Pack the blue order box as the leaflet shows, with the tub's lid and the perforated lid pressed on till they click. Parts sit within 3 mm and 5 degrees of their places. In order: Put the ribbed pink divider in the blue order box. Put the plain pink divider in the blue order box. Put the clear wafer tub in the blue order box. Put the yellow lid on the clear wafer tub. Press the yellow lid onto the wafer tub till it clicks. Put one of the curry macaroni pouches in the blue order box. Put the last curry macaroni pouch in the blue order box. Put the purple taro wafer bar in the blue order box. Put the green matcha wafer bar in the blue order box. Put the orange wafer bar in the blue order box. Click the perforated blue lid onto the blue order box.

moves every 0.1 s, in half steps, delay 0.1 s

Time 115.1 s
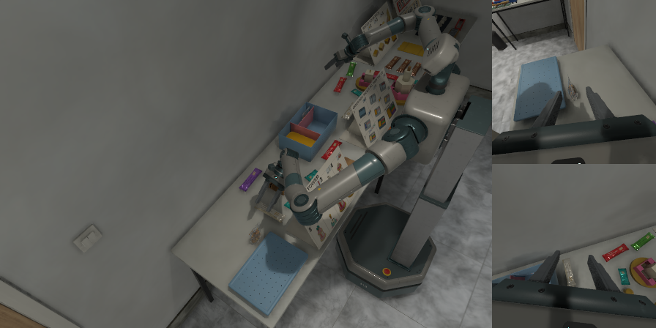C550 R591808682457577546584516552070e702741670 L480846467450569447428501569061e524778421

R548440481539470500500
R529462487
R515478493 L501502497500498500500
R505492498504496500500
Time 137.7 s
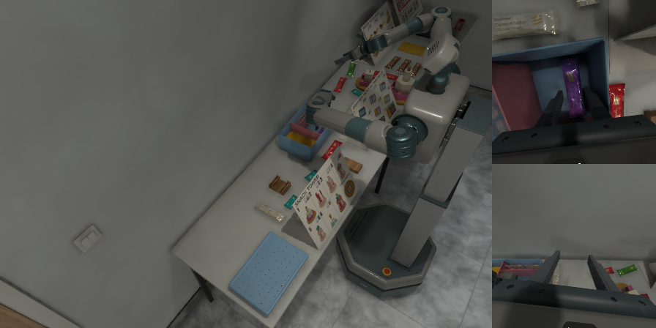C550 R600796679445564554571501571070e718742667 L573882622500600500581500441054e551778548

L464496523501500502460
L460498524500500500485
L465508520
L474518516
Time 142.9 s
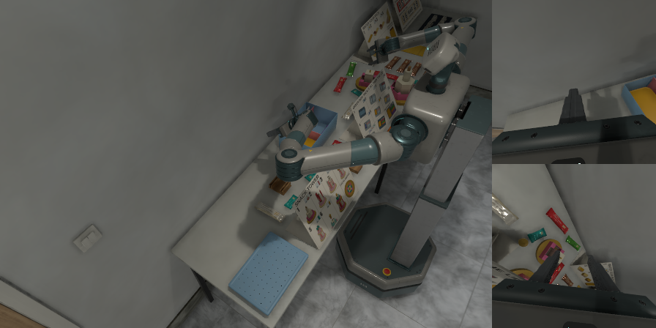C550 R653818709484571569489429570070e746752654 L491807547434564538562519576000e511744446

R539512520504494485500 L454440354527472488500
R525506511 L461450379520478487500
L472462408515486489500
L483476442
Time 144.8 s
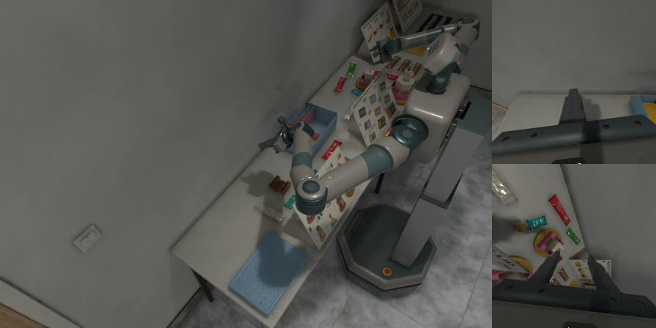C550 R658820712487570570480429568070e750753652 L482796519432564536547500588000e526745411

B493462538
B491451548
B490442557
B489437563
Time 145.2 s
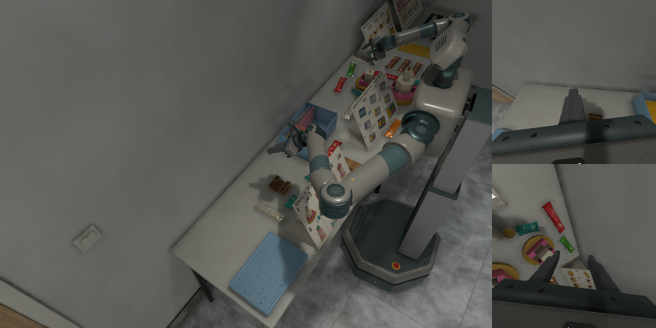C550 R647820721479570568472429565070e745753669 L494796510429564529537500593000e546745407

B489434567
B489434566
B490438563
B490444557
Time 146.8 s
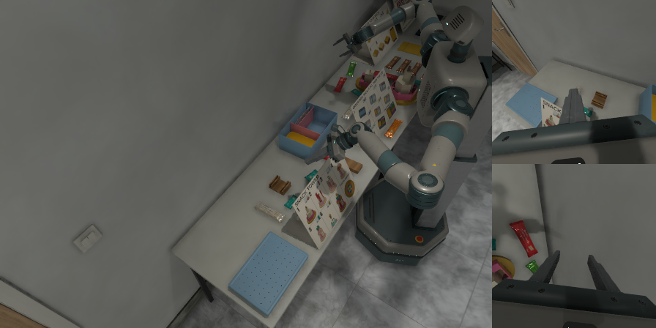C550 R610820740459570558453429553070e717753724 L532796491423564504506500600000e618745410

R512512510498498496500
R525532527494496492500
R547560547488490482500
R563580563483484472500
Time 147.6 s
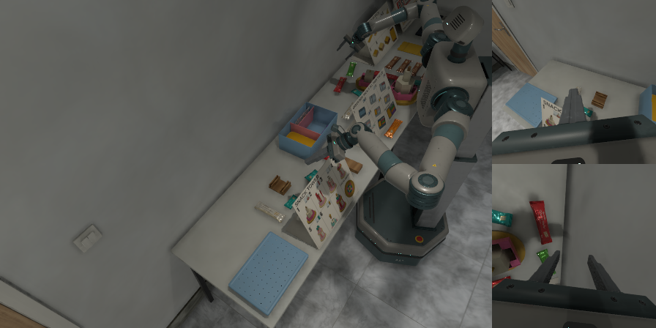C550 R623839753471586542432451554070e723754723 L532796491423564504506500600000e618745410

R592614586457462453500
R590610584457462457500
R586600580461466463500
R576590574467470471500
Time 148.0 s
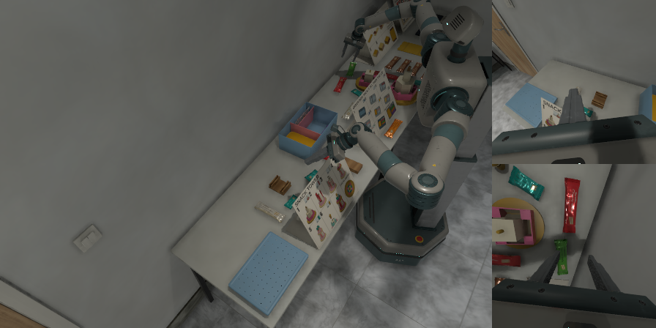C550 R637857767489598516413483547070e716753724 L532796491423564504506500600000e618745410

R561572561476478481500
R545554549484484488500
R529532531
hold
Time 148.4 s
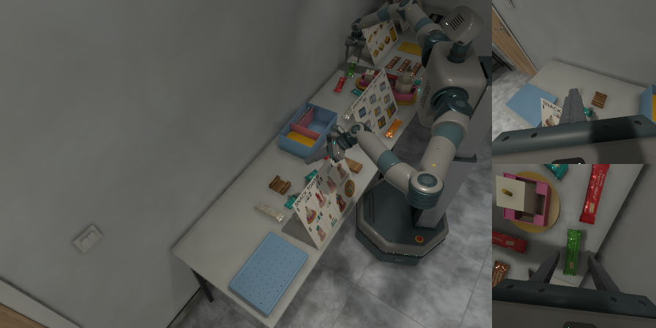C550 R646869777499600501407499537070e700756726 L532796491423564504506500600000e618745410

hold
hold
hold
R502498498500500500500
hold
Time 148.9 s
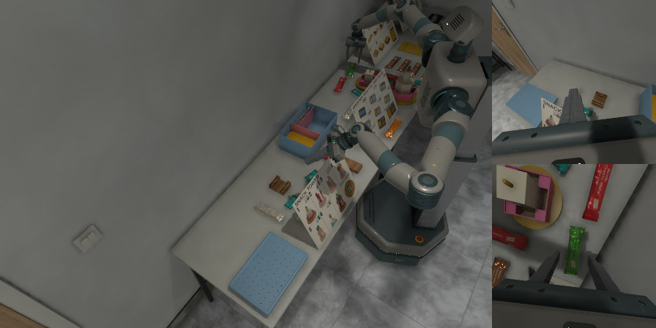C550 R647870778500600500407500536070e697757725 L532796491423564504506500600000e618745410

hold
R502514502500500500492
R504532508500498500500
R504556512
R506570514
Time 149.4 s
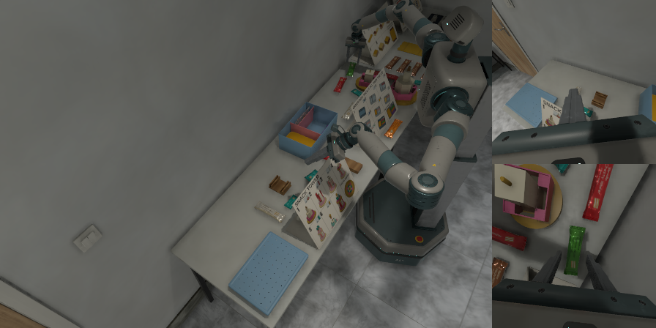C550 R648872778500600500407500536062e695758725 L532796491423564504506500600000e618745410

R504572512
R506566508
R504556504
R504544500
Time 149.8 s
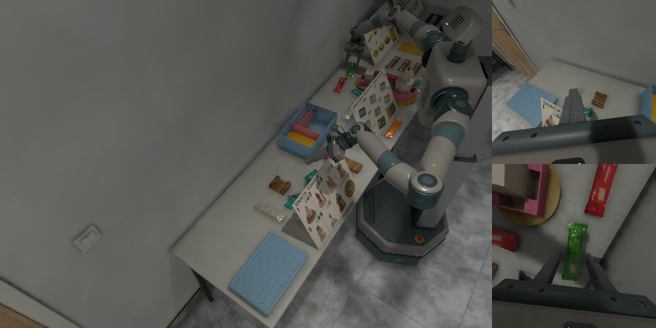C550 R648883781500600500406500535062e687766724 L532796491423564504506500600000e618745410

R502528498
hold
hold
hold
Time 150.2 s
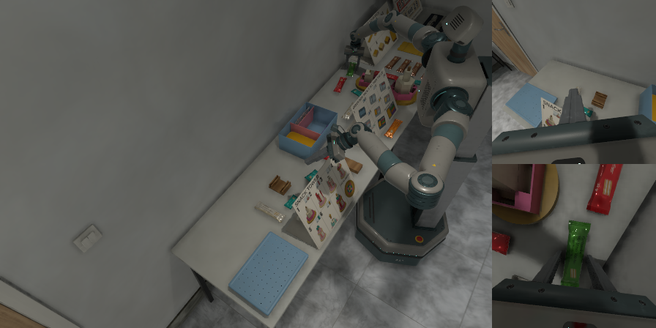C550 R648889781500600500406500535062e684771723 L532796491423564504506500600000e618745410

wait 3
R500496498
hold
hold
R500496498500500500460
R500496498500500500460
R500496498500500500460
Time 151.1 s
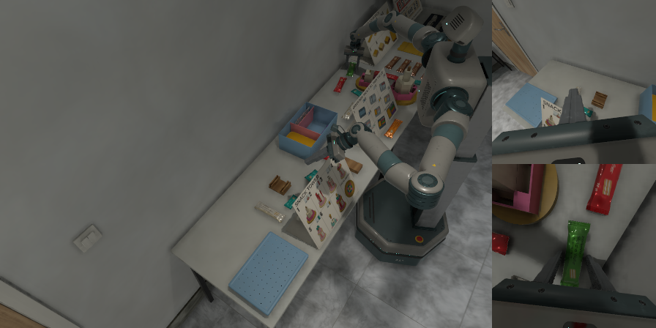C550 R648889781500600500406500535047e684771723 L532796491423564504506500600000e618745410

R502496498500500500490
R502496498500500500490
R502496498500500500490
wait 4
R502476498
R500454496
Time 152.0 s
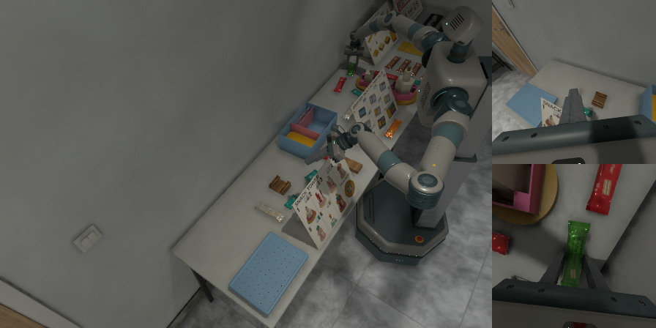C550 R648889781500600500406500535047e684771722 L532796491423564504506500600000e618745410

R492426486
R479410466
R459404435
R438406407
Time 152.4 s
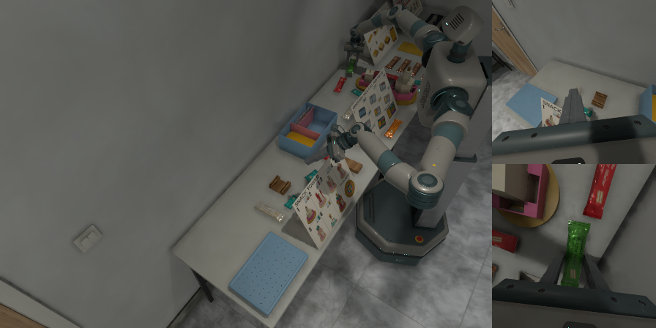C550 R646879778500600500406500535047e689764724 L532796491423564504505500600000e618745410

R422414384
R415420374
R411428368
R409432366498502500500
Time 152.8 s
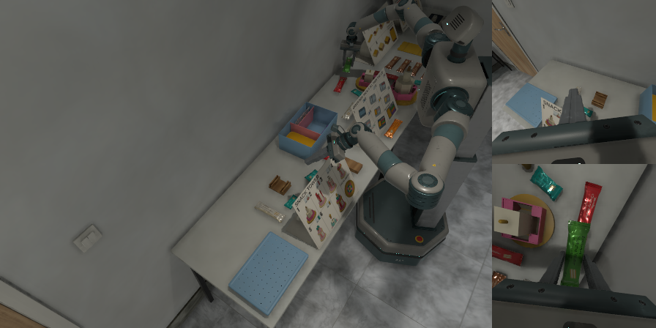C550 R634866762500600500406500535047e698755726 L532796491423564504505500600000e618745410

R409436366
R409436366e462480501
R409438366500502500500
R409438366
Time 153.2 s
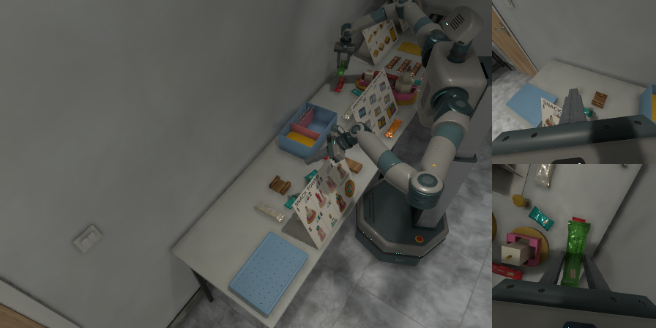C550 R620857741500600500407500536047e696753726 L532796491423564504505500600000e618745410

R415440372
R423446382
R438456403
R452466425
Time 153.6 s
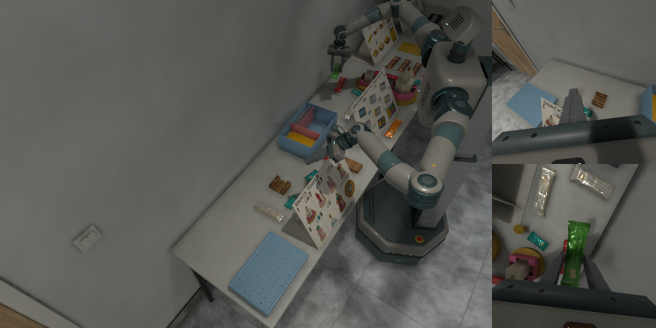C550 R607848722500600501407500537047e687750725 L532796491423564504505500600000e618745410

R471478453
R487486476
hold
hold
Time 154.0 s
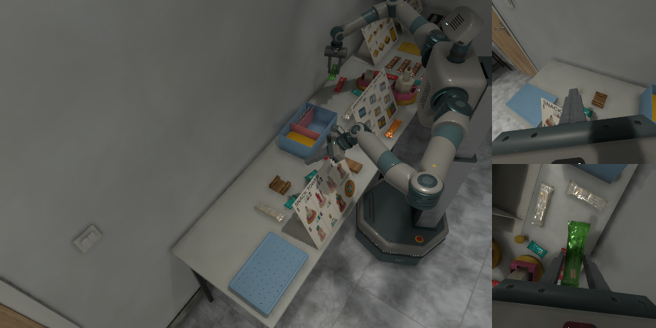C550 R602845714500600500407500537047e682749724 L532796491423564504506500600000e618745410

hold
hold
hold
R502500500
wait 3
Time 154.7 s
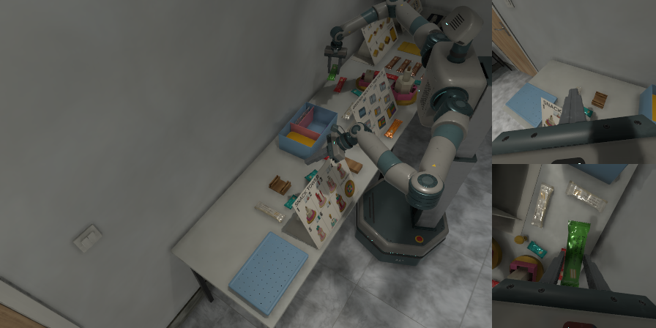C550 R602845714500600500407500537047e681749724 L532796491423564504506500600000e618745410

hold
B500502499
R502498498 B502508497
B504517494
B506528492
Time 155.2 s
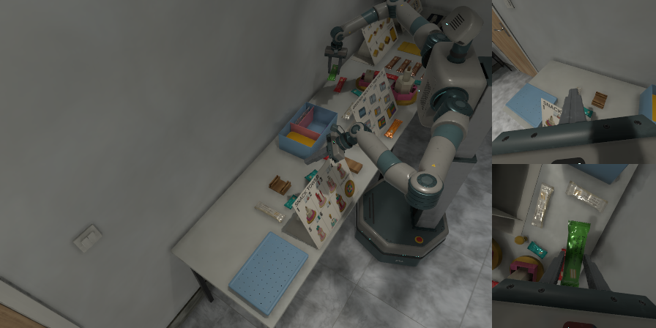C550 R602845714500600500407500537047e682749723 L531795491423564505506500600000e617745409

B508537489
B511545486
B513552483
B514559481
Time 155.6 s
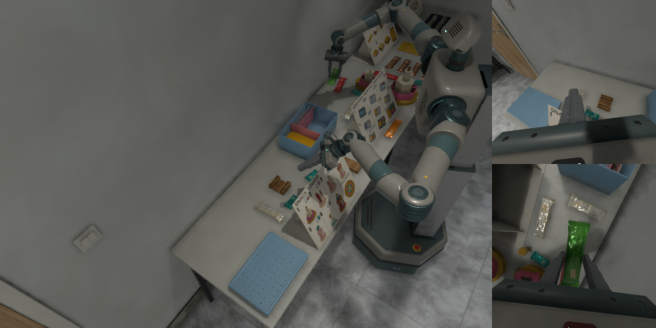C550 R600845702500600500408500540047e680748711 L522796481423564507509500600000e607745399

B515564479
B516567478
B517570478
B517571478
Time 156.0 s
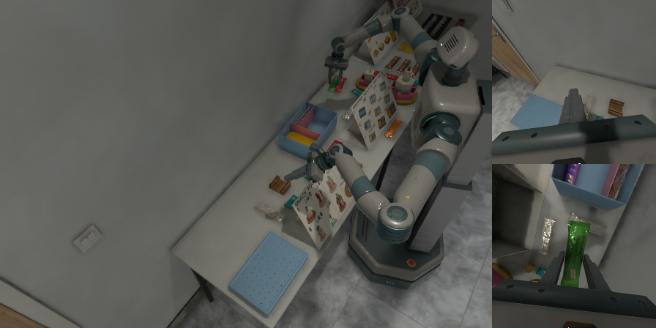C550 R598845683500600500411500546047e678749688 L506796468424564512515500599000e587745381

B517572477
B517570477
B516567478
B515563480
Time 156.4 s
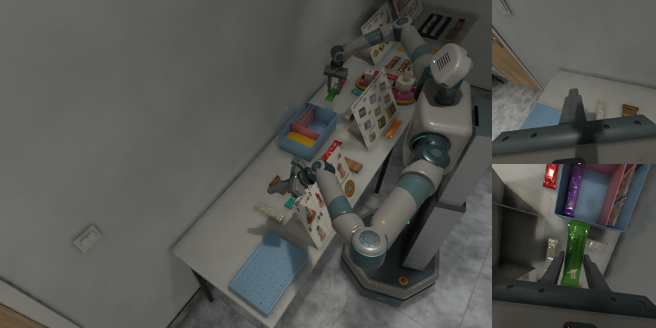C550 R593845663500600500414500551047e674749663 L487796453425564517522500598000e562745362

B513558482
B512552483
B510544486
B509536488
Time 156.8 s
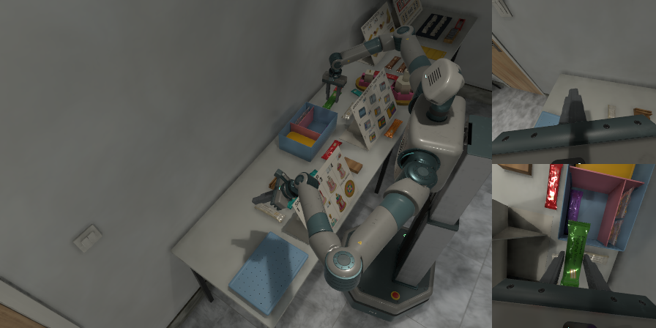C550 R589845646500600500417500556047e669749641 L472796443426564521527500596000e542745348

B506527492
B504518494
hold
hold
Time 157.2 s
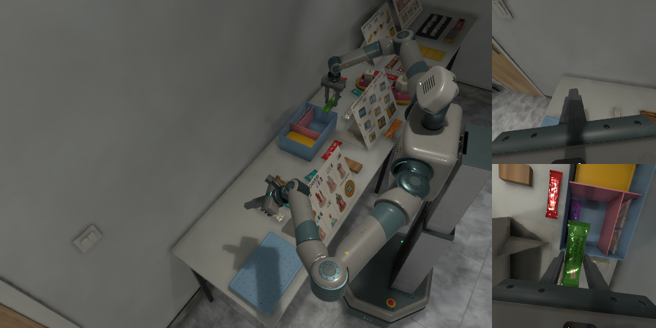C550 R586845640501600500418500558047e667749631 L465796439427564523529500596000e531745341

hold
hold
hold
hold
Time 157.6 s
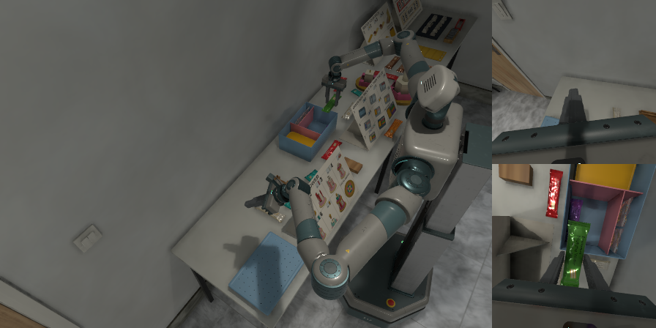C550 R587845641500600500418500558047e667749631 L466795440426564522529500596000e531745341

hold
hold
hold
R482496492
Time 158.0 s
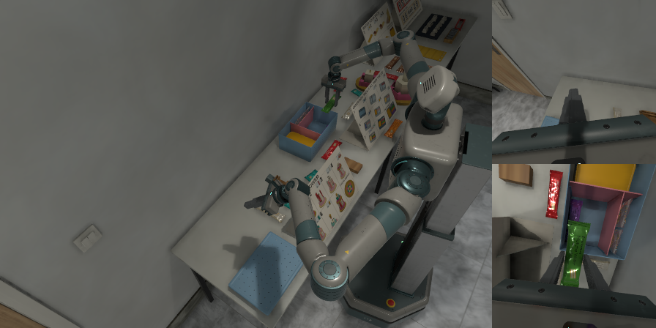C550 R587845640500600500418500558047e666749631 L466796439426564522529500596000e531745341

R455496483
R419496469
R393504460500502500500
R381520454
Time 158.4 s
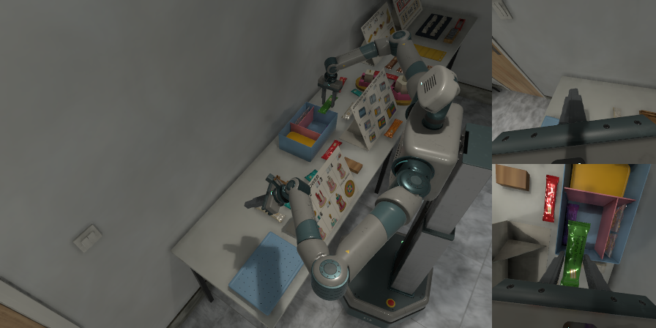C550 R579845638500600500418500558047e661748631 L466796439426564522529500596000e531745341

R386538456
R415550468
R448554479
R475540489
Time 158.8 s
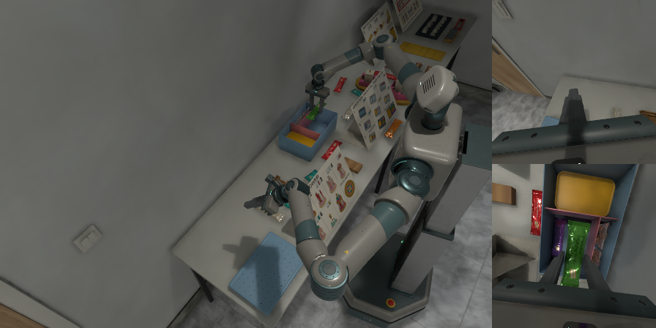C550 R563850632501600500419501558047e643750630 L466796439427564522529500596000e531745341

Re481508496
hold
hold
hold
